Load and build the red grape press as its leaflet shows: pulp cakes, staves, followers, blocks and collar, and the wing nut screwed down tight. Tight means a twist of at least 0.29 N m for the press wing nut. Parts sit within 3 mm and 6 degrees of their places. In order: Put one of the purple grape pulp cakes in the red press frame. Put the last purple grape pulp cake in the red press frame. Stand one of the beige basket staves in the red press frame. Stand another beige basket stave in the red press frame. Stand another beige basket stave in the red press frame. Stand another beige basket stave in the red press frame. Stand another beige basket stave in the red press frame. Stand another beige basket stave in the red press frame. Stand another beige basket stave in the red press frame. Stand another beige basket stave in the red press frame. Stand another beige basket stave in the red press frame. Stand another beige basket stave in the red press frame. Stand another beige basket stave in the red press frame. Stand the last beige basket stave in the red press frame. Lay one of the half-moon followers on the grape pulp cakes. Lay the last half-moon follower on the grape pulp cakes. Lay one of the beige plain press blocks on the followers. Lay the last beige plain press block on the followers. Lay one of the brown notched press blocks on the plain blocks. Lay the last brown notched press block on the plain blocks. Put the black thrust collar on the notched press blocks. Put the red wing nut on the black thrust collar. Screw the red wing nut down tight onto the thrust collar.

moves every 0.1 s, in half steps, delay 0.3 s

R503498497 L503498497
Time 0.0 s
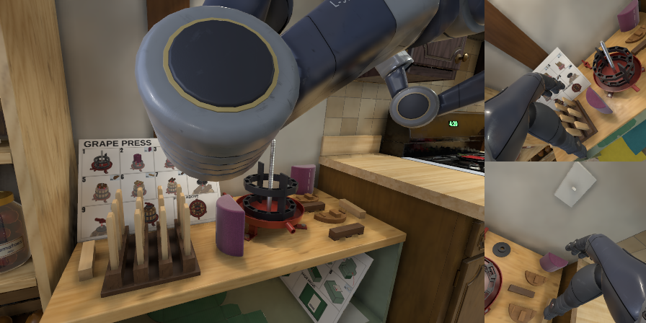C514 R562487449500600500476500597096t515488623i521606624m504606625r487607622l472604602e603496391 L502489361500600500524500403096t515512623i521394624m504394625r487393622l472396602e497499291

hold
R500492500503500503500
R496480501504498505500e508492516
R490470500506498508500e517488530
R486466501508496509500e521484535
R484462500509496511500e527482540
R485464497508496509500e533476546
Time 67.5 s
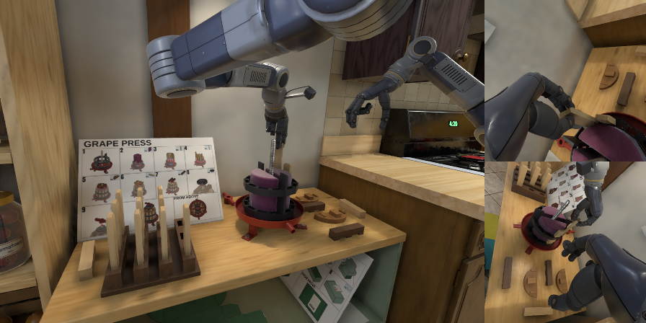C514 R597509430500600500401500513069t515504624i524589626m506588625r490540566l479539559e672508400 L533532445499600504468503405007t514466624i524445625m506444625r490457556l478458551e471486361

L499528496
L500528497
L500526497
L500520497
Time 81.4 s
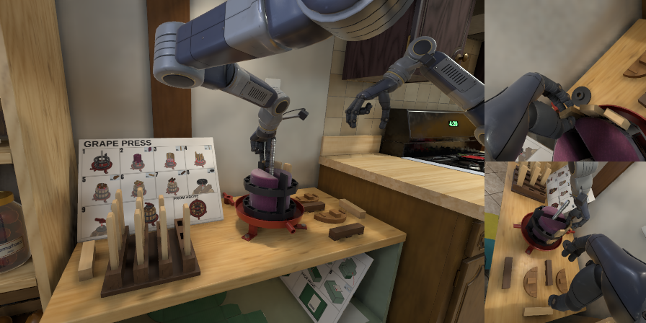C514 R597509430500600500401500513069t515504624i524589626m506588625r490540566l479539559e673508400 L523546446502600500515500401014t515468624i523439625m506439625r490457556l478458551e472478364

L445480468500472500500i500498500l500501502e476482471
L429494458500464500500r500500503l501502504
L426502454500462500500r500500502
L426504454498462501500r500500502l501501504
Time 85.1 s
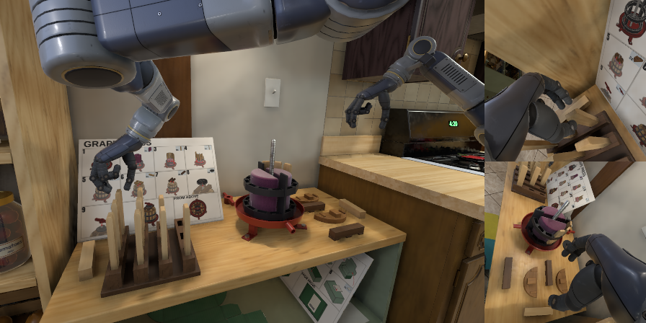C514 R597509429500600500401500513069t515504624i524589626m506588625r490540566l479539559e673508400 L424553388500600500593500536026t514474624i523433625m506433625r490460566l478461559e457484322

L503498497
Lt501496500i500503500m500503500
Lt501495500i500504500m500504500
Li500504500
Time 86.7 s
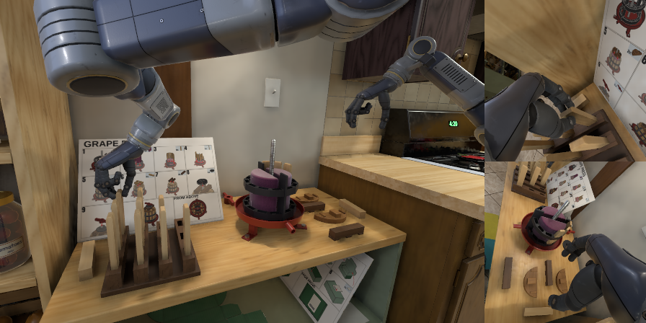C514 R597509430500600500401500513069t515504624i524589626m506588625r490540566l479539559e673508400 L424555388500600500593500536008t515465624i524442625m506442625r490460564l479460558e457484322

L502420499r500500497l500500498e492460496
L502402499m499508496r500500497l500500498e492454496
L502394499e493448498
L502394499r500499497l500499498e495446497
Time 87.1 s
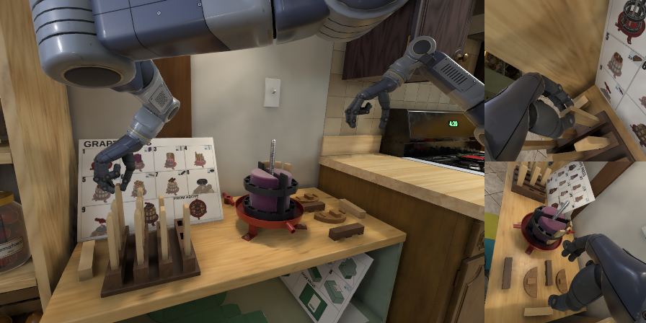C514 R597509430500600500401500513069t515504624i524589626m506588625r490540566l479539559e673508400 L424547388500600500593500536007t515464624i523442625m507442625r490460561l479460556e456478320

L504394499e496444498
L511396504499504498500
L532406517500514500500r500499499l500499498
L557426531500522500500
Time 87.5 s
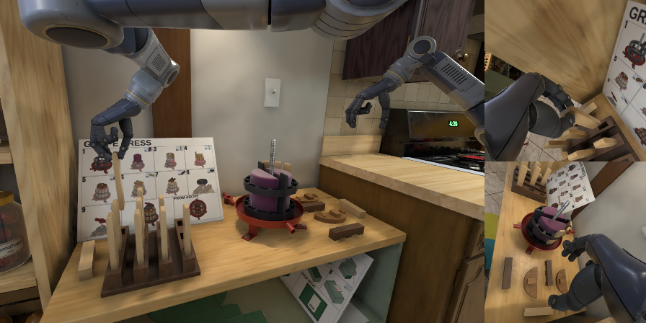C514 R597509429500600500401500513069t515504624i524589626m506588625r490540566l479539559e673508400 L424525388500600500593500536007t515464624i523442625m506443625r490459558l478459553e455467319

L577456543500530500500e502478524
L588482550500534500500r500499499e503486532
L592496551500536500500e504492536
L590498550500536500500
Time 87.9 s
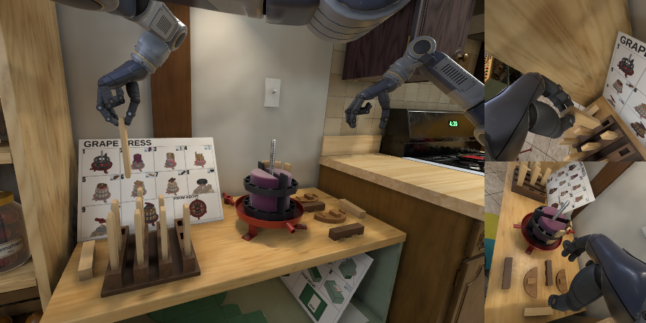C514 R597509429500600500401500513069t515504624i524589626m506588625r490540566l479539559e673508400 L432507393500600500597500524007t515464624i523442625m506443625r490458557l478458551e455459322

L590498550500538500500
L590500550499538498500e508500548
L590500550499536498500e509498549
L592498551502536499500e513500554
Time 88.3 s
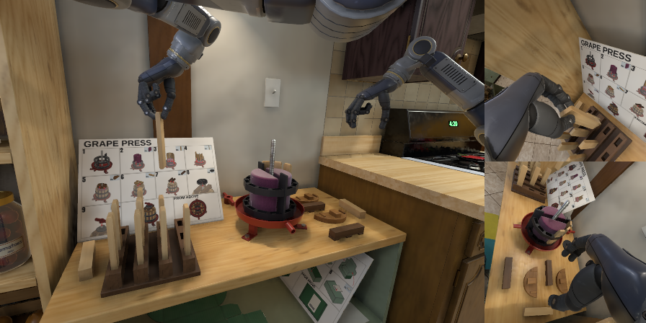C514 R597509430500600500401500513069t515504624i524589626m506588625r490540566l479539559e673508400 L452506405499600500600501497007t515464624i523442625m506443625r490458556l478458551e456459330

L592498551502536499500e515498553
L590498550500536500500e520502559
L590498550500536500500e521502557
L590498550502538499500e525498555
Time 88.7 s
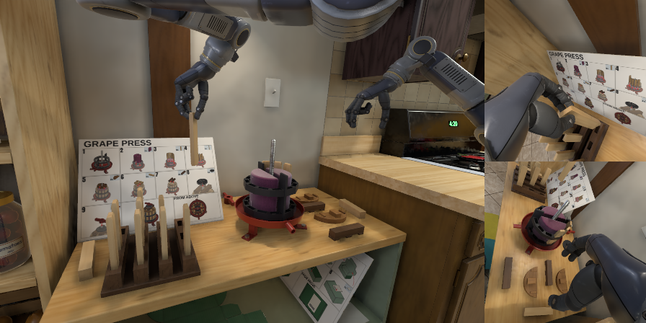C514 R597509430500600500401500513069t515504624i524589626m506588625r490540566l479539559e673508400 L472506417500600500595500469007t515464624i523442625m506443625r490458556l478458551e459458341

L589500551502538499500e527502555
L588500550500536500500e531502557
L586498548500534500500t501484494r499499500e536500556
L584498545502534499500e532504549
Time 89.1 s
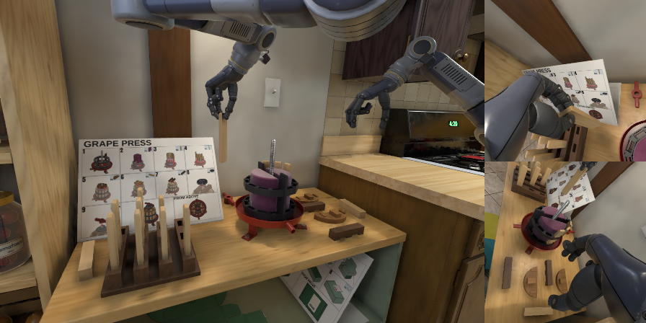C514 R597509430500600500401500513069t515504624i524589626m506588625r490540566l479539559e673508400 L491506428500600500583500444007t515464624i523442625m506443625r490458556l478458551e464458354

L568498535502528499500e526506538
L546498524502520499500e523500528
L525500511
hold
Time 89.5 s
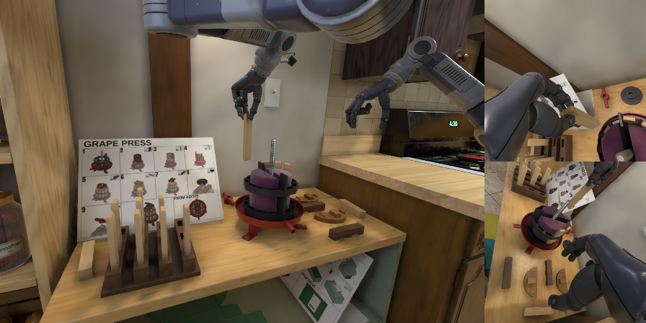C514 R598509430500600500401500513069t515504624i524589626m506588625r490540566l479539559e673508399 L510506439500600499566500425007t515464624i523442625m506443625r490457556l478458551e471458365

hold
hold
hold
hold
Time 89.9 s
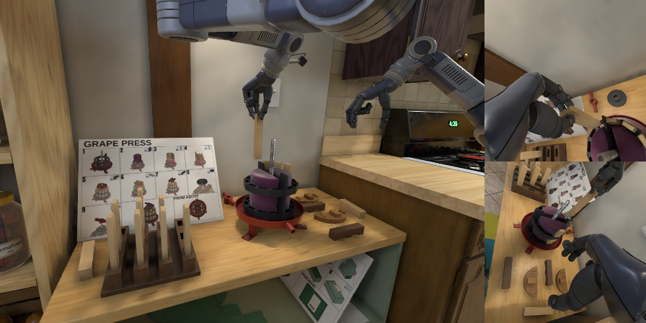C514 R598509430500600500401500513069t515504624i524589626m506588625r490540566l479539559e673508400 L514506442500600500561500421007t515464624i523442625m506443625r489457556l478458551e473458366

L496504498504502502500
L493512498508504504500
L495524497
L497534497
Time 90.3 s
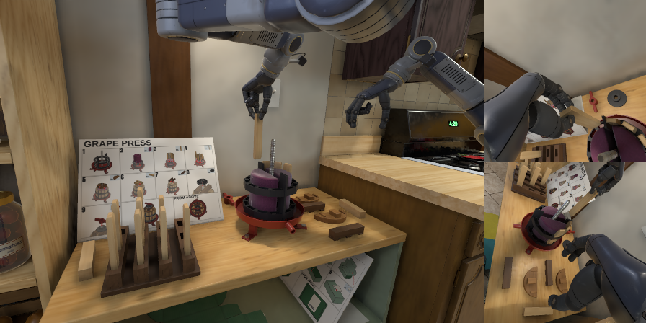C514 R598509430500600500401500513069t515504624i524589626m506588625r490540566l479539559e673508400 L514506442500600501560501420007t515464624i523442625m506443625r489457556l478458551e472458366

L500542497
L503548497
L503538497e501518504
L502526496e501508502
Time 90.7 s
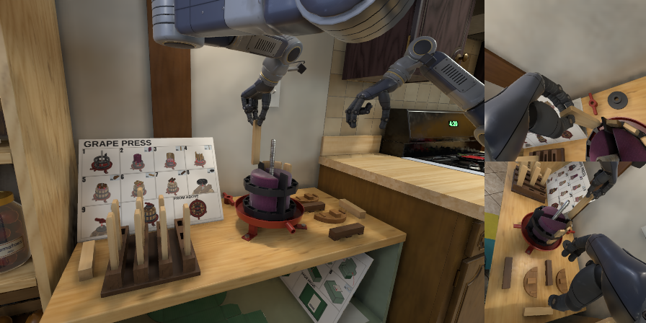C514 R597509430500600500401500513069t515504624i524589626m506588625r490540566l479539559e673508400 L513513442499600503560503420007t515464624i523442625m506443625r489457556l478458551e471463365

L500514497
L500510497
L499508498
L499510498
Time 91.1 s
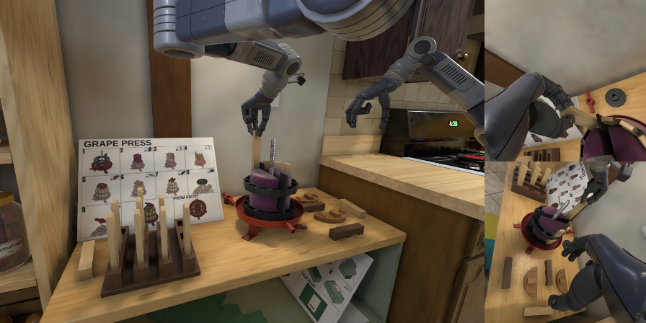C514 R597509430500600500401500513069t515504624i524589626m506588625r490540566l479539559e673508400 L514520442498600503559503420007t515464624i523442625m506443625r489457556l478458551e471466366

L500506497
hold
hold
hold
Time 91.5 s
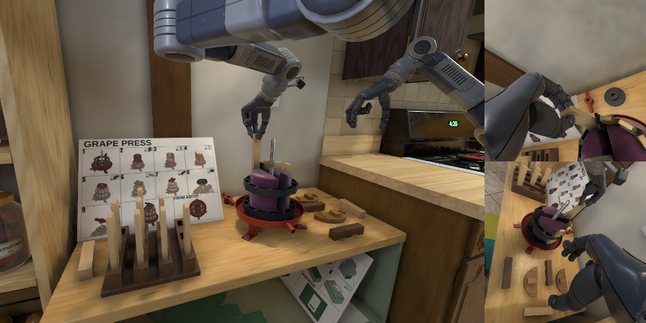C514 R597509430500600500401500513069t515504624i524589626m506588625r490540566l479539559e673508400 L514522442499600503560504420007t515464624i523442625m506443625r489457556l478458551e471467366

L499514498
L499530498500498500500
L500544497
L500550497e505524503
L500552497e504522502
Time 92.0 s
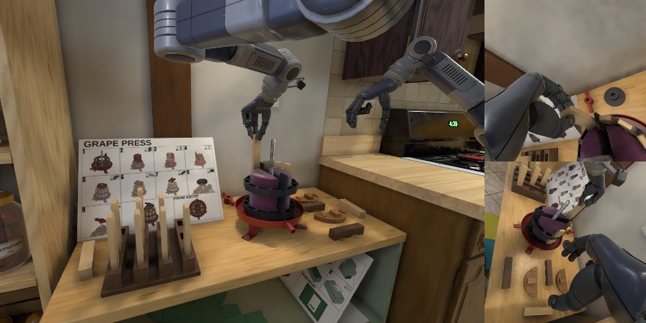C514 R598509430500600500401500513069t515504624i524589626m506588625r490540566l479539559e673508400 L514524442499600503560503420007t515464624i523442625m506443625r489457556l478458551e472469366

L500546497e503522500
L500538497e503518500
L500532497
L500528497
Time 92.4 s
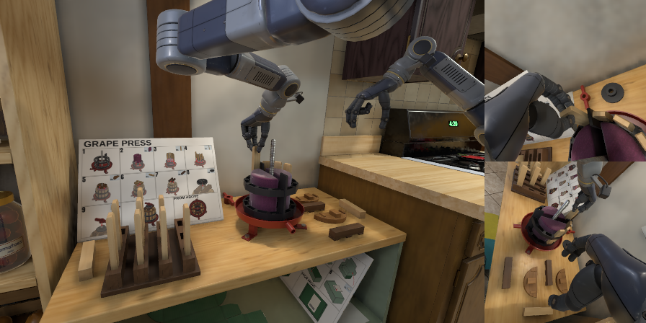C514 R597509430500600500401500513069t515504624i524589626m506588625r490540566l479539559e673508400 L514535442499600503560503420007t515464624i523442625m506443625r489457556l478458551e472474366

L500530497
L499524498
L500518497
L499510496
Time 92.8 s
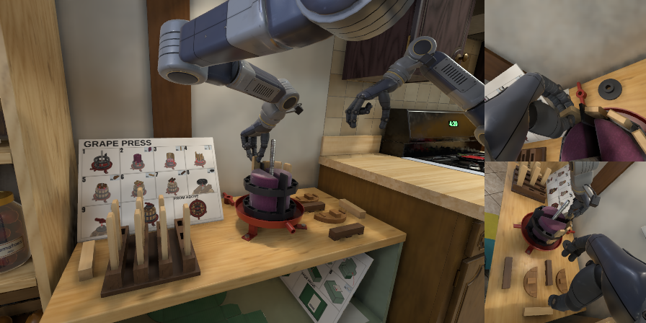C514 R598509430500600500401500513069t515504624i524589626m506588625r490540566l479539559e673508400 L514543442498600503560503420007t515464624i523442625m506443625r489457556l478458551e473478366

hold
hold
Lt501485495i499510496
Lt500489496i499508497m500506497
